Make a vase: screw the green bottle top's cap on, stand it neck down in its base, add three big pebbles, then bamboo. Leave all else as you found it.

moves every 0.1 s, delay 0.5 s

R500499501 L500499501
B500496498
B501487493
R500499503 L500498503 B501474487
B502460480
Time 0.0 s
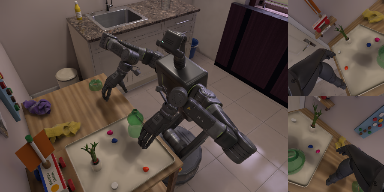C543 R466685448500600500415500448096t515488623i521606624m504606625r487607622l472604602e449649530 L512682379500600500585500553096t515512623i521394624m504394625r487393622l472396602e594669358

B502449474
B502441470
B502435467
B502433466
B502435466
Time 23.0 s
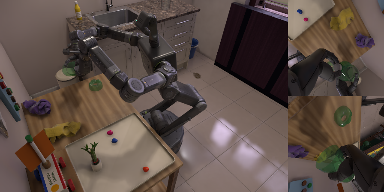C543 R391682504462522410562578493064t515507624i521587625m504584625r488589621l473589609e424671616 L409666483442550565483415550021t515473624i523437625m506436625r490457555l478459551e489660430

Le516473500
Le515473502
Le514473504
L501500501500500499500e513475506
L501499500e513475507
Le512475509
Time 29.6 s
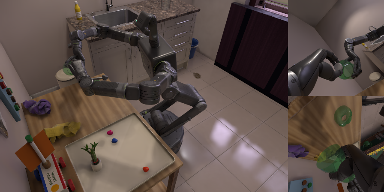C543 R391682504462521410562578492061t514509624i520585625m504583625r488588621l473590609e424671616 L409666484451556567524582449022t520473624i523435625m506437624r490457555l478459551e510654420

Rt505511500 L502498500t500501500i500499500m500498500
L505495497501499499500t500502500i499499500m500498500
L508491493502497497500t500503500i500498500m500497500
R500497505501499501500 L510490491507490491500t498508500i500492500m500491500r500501502l500501501
R500494512503497505500 L509491492514481482500t496509500i500490500m501488500r500502506l501502505
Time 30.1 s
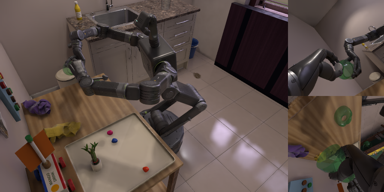C543 R391682504462521410562578493060t514509624i520585625m504583625r488588621l473590609e424671616 L409666484451556567524582449025t521474625i524433626m506436625r490457555l478459551e510654420

R499493518506494510500t499511500m499497500r500497500 L509492494521472474500t496506500i500493500m501491500r500502504l500501504
R500494519508492515500 L508491495524467470500t497503500m501497500r500501507l500500504
R500497517509490517500 L508492495526466468500r500501505l501501504
R500498516509489518500 L507492494529466467500m500501500r500501505l501501504e520488502
R500498516509489519500t498511499i501494500 L506493493529468467500r500500502e509495501
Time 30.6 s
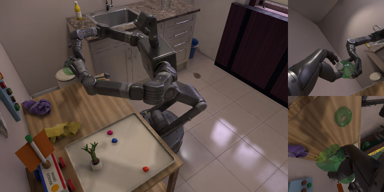C543 R391682506463522410560580495060t519509624i520585625m504582625r488587621l473589609e424670617 L412663480450556566540583460041t519481625i523425626m506425625r490458558l478460553e518653418

R500499515509489519500 L506494494527471468500e499501499
R501500515509489519500 L513495487519477473500t499499499e502504498
R502499515508489519500 L523493476508485481500e513510495
R504499515507489519500 L533495463499492487500t499500500e525519491
R505499513507488519500 L538500458495496489500
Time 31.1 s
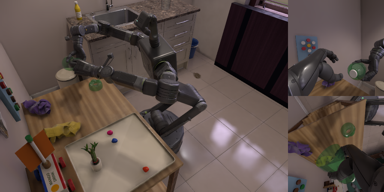C543 R390680514471526408535592515060t517509625i520585625m503582625r488586621l473589609e426666620 L415659477444555562581551528047t516484625i523422626m506423625r490460566l479461559e530650417

R505499513507488519500 L539506454493497490500
R507501513507488518500 L538510455492497490500
R507502512506488518500t498511500i501495501m501497500 L537512455492496490500
R509502511505488519500 L537513456493496489500e522527496
R511502508505487519500 L537515456493496490500e521529497
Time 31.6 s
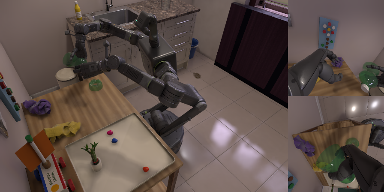C543 R392680521480530407499595531060t516508624i520584625m503582625r488586621l473589609e429664626 L426658464448564557582519554047t515484624i523422626m506423625r490460566l479461559e538656414

R513502506504487519500 L537516456492496490500e521526499
R513502503504487519500 L537517457492496490500
R513503501503487519500 L537517457492496490500
R513503499503487518500e504501507 L536518457492495490500
R513503497503486518500e504501508 L535519457492495491500
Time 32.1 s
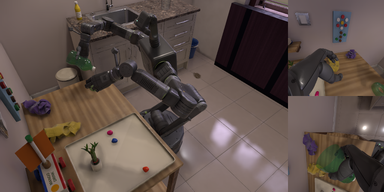C543 R396682526489535407463586536061t515508624i521584626m504582625r488587621l473589609e431665633 L445665441457578546581511557047t515484625i523422626m506423625r490460566l479461559e551670411

R512502496502486519500 L535520458492495491500
R512502495502486519500 L536521459492495491500
R512502495501486519500 L536522458491495490500
R512502494501486518500t501512500r499497500 L536522458491495491500
R511502494501486518500 L535523459491495491500
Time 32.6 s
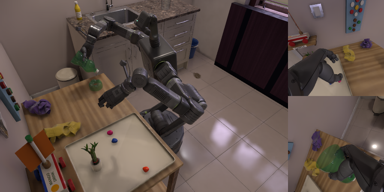C543 R402684525498538408431567529060t514508624i521584626m504582625r488587621l473589609e434666637 L463675419467589532578506562047t515484625i523422626m506423625r490460566l479461559e561681412

R510502493500486518500 L535525460491495491500
R510503492500485518500 L533526460491495491500
R510504492499485518500 L533528461491495492500
R512504490499487517500 L533529461491495492500e515516510
R513507489499489513500 L533532462491495493500e515516511
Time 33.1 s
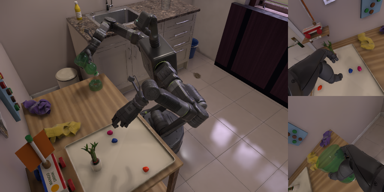C543 R408685522508542410409540511060t515508624i521585626m504582625r488587621l473589609e434669640 L480686398479596517573504568047t515484625i523422626m506423625r490460566l479461559e569690416

R511509490499492509500 L529534465493496494500e513518511
R506512495 L526537469495497495500
R502510500 L519533478496498497500
R500505502 L512527487
L505517495
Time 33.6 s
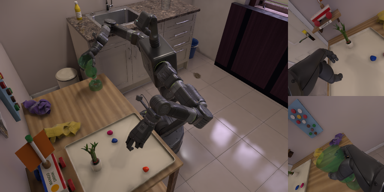C543 R413688517516545412401513489060t515508625i521585626m504582625r488587621l473589609e434674640 L497701377491600502568504573047t515484625i523422626m506423625r490460566l479461559e577698420

L502507499
hold
hold
hold
hold
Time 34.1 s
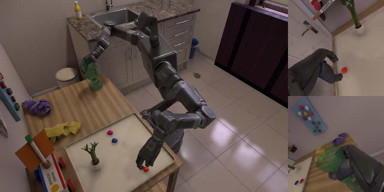C543 R415692516517545412402510486060t515508625i521585626m504582625r487587621l473589609e433676640 L505716367496600496566505575047t515484625i523422626m506423625r490460566l479461559e583703425

R499500501
L499498501
hold
R499499501
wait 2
R501501504 L500506501t500496500i500504500m500503500
R501504505 L500514501t500495500i500506500m500505500
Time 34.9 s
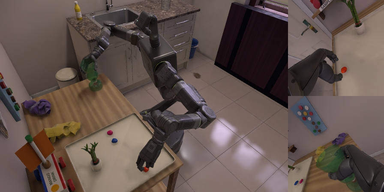C543 R415692516517545412402510486060t515508625i521585626m504582625r487587621l473589609e433676640 L505716367496600496566505575047t515484625i523422626m506423625r490460566l479461559e583703425

R501506505 L500524501t500495500e505508506
R501506502t500511500i500496500m500498500 L500527501m500501500e506509507
R500506499 L500526501t500493499i500504499m500503499r500500498l500500499e505507506
R499507497 L500519501t500496500m500504500r501500500l500500501e504506505
R498506498499500501500 L500510501t500496500i500505500r500500501
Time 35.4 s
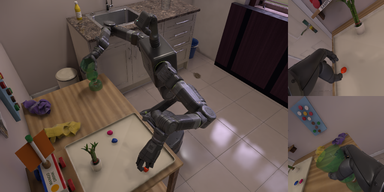C543 R415693516517545412401510486060t515508625i521585626m504582625r487587621l473589609e434677641 L505719367496600496566505575041t515481625i523426626m506425625r490460566l479461559e583703426

R499506500498500501500t500510499 Lt500497500m500504500l501500501
R501504505494500503500 Lt500496500i500504500m500504500
R504503509491500504500 Lt500495500i500505500m500504500
R504501509 Lt500496500i500505500m500504500
Lt500498500i500505500m500504500
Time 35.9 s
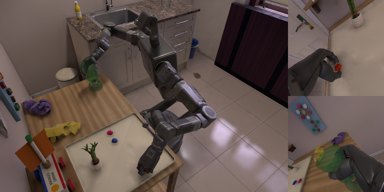C543 R415696516517545412401509486060t515508625i521585626m504582626r487587621l473589609e433679640 L505730367496600496566505575029t515475624i523432625m506431625r490460566l478461560e585706428

R500499501499500500500 L500499501t500498499i500501499m500501500
Lt501493498i500502499m500501499r500500498l500500499
Lt501488496i499504498m500503498r500500497l500500497
Lt501488497i499505498m500504498r500500497l501500497
R501500503498500501500 Li499506498r500500497
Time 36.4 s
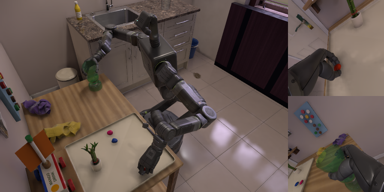C543 R416697518515537409401504485060t515508624i521585626m504582626r487586621l473589609e435685644 L505730367496600496566505575021t515472625i524437626m506435625r490460566l479461560e585706428

R502502507495500502500 Lt501491498m500505499r500500497l501499497
R504505510493500503500 Lr500500497
R504506510492500504500 Lr500500497l500500498
R504504508493500503500t500505500i500498500m500499500r500499500 L500495501r500499497l500500498
R502502505t500501500i500499500m500499500r500499500l500501500 L499486501
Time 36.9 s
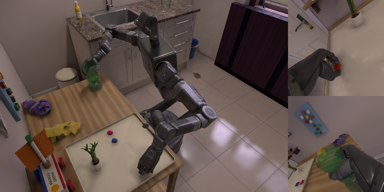C543 R416697518515536408401503485060t515508624i521585626m504582626r487586621l473589609e436685644 L505730367496600496566505575018t515469624i524437625m507436625r490460563l479461557e585707428

Rt500499500i500501500m500501500r500501500e503509502 L495476508t501490498m499505498r500499497l500499498
Rt500499500i500502500m500502500r500502500l500502499 L489469519
R500500502500500500500t500499500i500503500m500503500r500503500l500502499 L483467532e491493492
Rt500498500i500503500m500503500r500503500l500503499e500505500 L477467541500500499500i499506499r500499499l500499499e488492491
R499499506t500492500i500509500m500510500r500508500l500506498 L474470546e486489488
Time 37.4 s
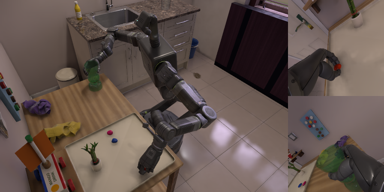C543 R417699521514527405401497485062t515507624i521585626m504582626r488587621l473589609e440693648 L505728367496600496566505575017t515469624i524438625m507436625r490459558l479460553e585706428

R498499513t500485500i501516499m500515500r500511500l499510495 L472473549e486485487
R496499524t500484499i500515499m500518500r500512500l500509496 L472475550e484481486
R496500533m500513499l499507496 L472476550501500500500e478478484
R495499538t500497499r500506500l499505497 L471476551e475474483
R495498540r500504500 L471477551501500499500e470471482
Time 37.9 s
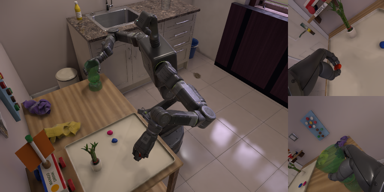C543 R417699522514527405401497485072t515503624i521591626m504588626r487592622l473594607e441696649 L497714382497600496566505575016t515469624i524438625m506437625r490458556l478459551e581702424

R495498543l500501500 L471478551
R495499548l500499501 L472481550
R496497546l500500501 L475482544501500500500
R497497537 L482487533
R498497527 L487491524
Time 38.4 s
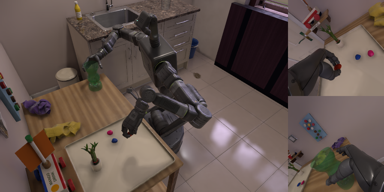C543 R415699537514527405401497485096t515488623i521604625m504607625r487606622l472604602e453690661 L483702406497600496566505575016t515469624i524438625m506437625r490458556l478459551e570691416

R499498521 L489493518
R499498520 L489492518
R498498521 L489492519
R498498525 L487491524
R498497529e525509508 L483490529501500500500e472472502
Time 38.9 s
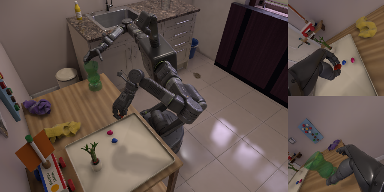C543 R413698556513527405401497485096t515488623i521604625m504607625r487607622l472603603e470684672 L472695425498600497566504575016t515469624i524438625m506437625r490458556l478459551e556677411

R499497531e526513507 L481488534
R499496529e523513505 L477485540
R499498525e519509504 L474484546
R499498514e510505502 L471483550500501499500
L470484551501500499500
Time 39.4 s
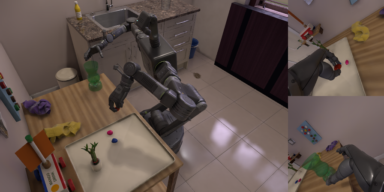C543 R412698567513527405401497486096t515488623i521604625m504607625r487607622l472603603e481684676 L466692436498600498566503575016t515469624i524438625m506437625r490458556l478459551e545667411

L470485552
L471486551501500500500e453467533
L471486551e458465539
L471486551e464464544
L471488551501500500500e465471546
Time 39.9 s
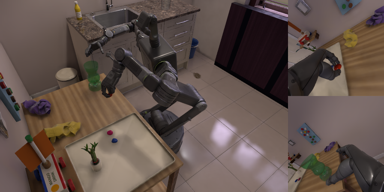C543 R411697577514527405401497485096t515488623i521604625m504607625r487607622l472603603e488689678 L453684458499600498566502575016t515469624i524438625m506437625r490458556l478459551e522649419

L471488552
L471489552
L471490551
L471493551
L471496552
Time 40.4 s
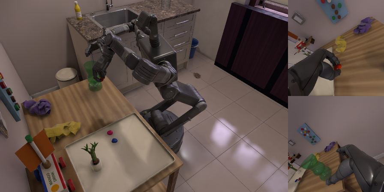C543 R411697577514527405401497485096t515488623i521604625m504607625r487607622l472603603e488688678 L439678483500600499566501575016t515469624i524438625m506437625r490458556l478459551e502633438

L473501549501500500500e474500551
L475506545
L482511532
L490513519i499507497r499499499
L497509506
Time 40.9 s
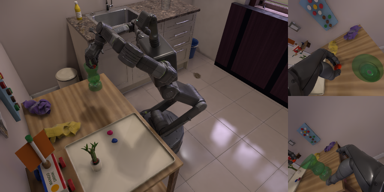C543 R411697577514527405401497485096t515488623i521604625m504607625r487607622l472603603e488688678 L424674509500600499566501575016t515469624i524438625m506437625r490458556l478459551e485629462

L500504501
hold
hold
hold
hold
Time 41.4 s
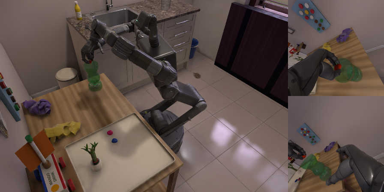C543 R411697577514527405401497485096t515488623i521604625m504607625r487607622l472603603e488688678 L416679524501600500566500575016t515469624i524438625m506437625r490457556l478459551e477631476

hold
R502498498 L502499498
L503499497
hold
R502499499
R502499499
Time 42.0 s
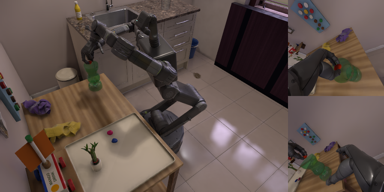C543 R411697577514527405401497485096t515488623i521604625m504607625r487607622l472603603e488688678 L416680524500600500566500575016t515469624i524438625m506437625r490457556l478458551e477631476

hold
hold
hold
hold
hold
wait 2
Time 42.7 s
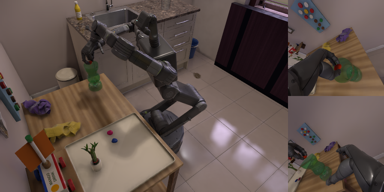C543 R412697577514527405401497485096t515488623i521604625m504607625r487607622l472603603e488688678 L416680523500600500566500575016t515469624i524438625m506437625r490457556l478458551e477631476

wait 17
Lt501490497i498506499m501503499
hold
hold
hold
hold
hold
Lt501493498i501503499m499503499
Li501501500
Lt499506503i502499502m500501502r501503511l501502509
Lt499505503i501500502m500501502
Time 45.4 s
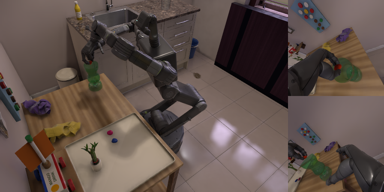C543 R412697577514527405401497485096t515488623i521604625m504607625r487607622l472603603e488688678 L416680523500600500566500575015t515468624i523439625m507437625r490457556l478458551e477631476

Lt499503502i500502501m500503501r500501508
Lt500497501i500505500m500505500
Li500505500m500505500
Lt500496500m500505500
Lm500501499
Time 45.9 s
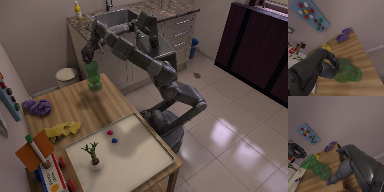C543 R412697577514527405401497485096t515488623i521604625m504607625r487607622l472603603e488688678 L416680523500600500566500575004t515461623i524443625m506441625r490460562l479460556e477631476

Lt500493498i499504499m500503499r500500499l500500499
Lt501489496i498506498m500505498r500500497l500500497
Ll501500497
Lt501497499i499502499m500501500r500500497
L501505499i500502499r500500497l500500498
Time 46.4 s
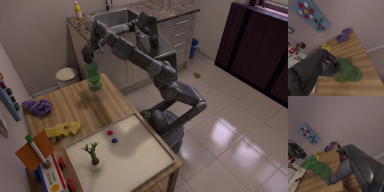C543 R412697577514527405401497485096t515488623i521604625m504607625r487607622l472603603e488688678 L416680523500600500566500575000t515459625i524449626m506448625r490460566l479460560e477631476

L501511499m500501499l500500498
L501510499r500499498l500499498
hold
hold
hold
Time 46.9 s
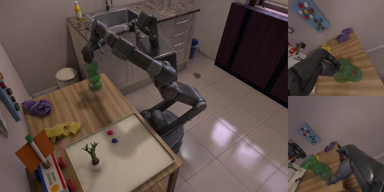C543 R412697577514527405401497485096t515488623i521604625m504607625r487607622l472603603e488688678 L416680523500600500566500575000t515457624i523449626m506449625r490460563l479460557e477632476

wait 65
L502491497t500497499i499502499m500501500
L505484491t500505501i501494501m500494501r500500502l500501501
L511481477500499500500t500518501i501482501m500487500l501502503
L517486462500497500500t500525500i501479500m500476500l500501504
L522493449500495500500i500481499r500500502l500500504
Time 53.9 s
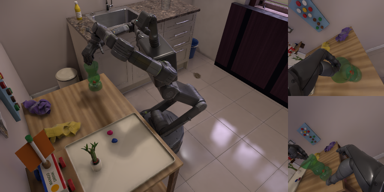C543 R412697577514527405401497485096t515488623i521604625m504607625r487607622l472603603e488688678 L416683523500600500566500575000t515458624i524449626m506448625r490459560l479459555e476632475

L524498443499494500500t500511499i499488499m500488500r500500502l500500502
L524503442499493500500r500500502
L524506443499492500500t500502500i499498500r500500502e528503458
L524508444499492500500e529505460
L525509444499492500500r500501501e531508461
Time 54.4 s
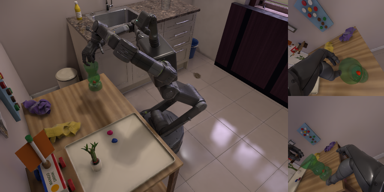C543 R412697577514527405401497485096t515488623i521604625m504607625r487607622l472603603e488688678 L421677510500600500563500577037t515479624i525428626m507427625r490459563l478461558e483630464

L525511443499492500500e531513461
L524513443499492500500e532515463
L524513444499492500500e533517465
L523514445499492500500e533519468
L523516445499492500500e535522469
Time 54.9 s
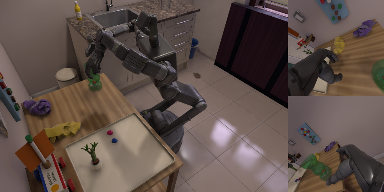C543 R412697577514527405401497485096t515488623i521604625m504607625r487607622l472603603e488688678 L433680483500600499553501585047t515484624i524423625m507423625r490459565l479461559e496632443

L523517444499492501500e536524472
L524519445499492501500e537526474
L524520445499492500500
L523521446499492500500
L522523446499492500500
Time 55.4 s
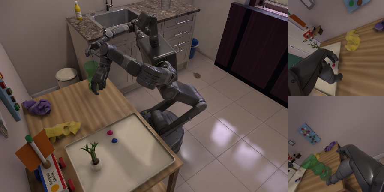C543 R412697577514527405401497485096t515488623i521604625m504607625r487607622l472603603e488688678 L444687455499600498541502591047t515484624i524423625m507423625r490460566l479461559e513641426

L522526448499492501500
L521529450499493501500
L519532455499494500500
L516533461499495500500
L511530474
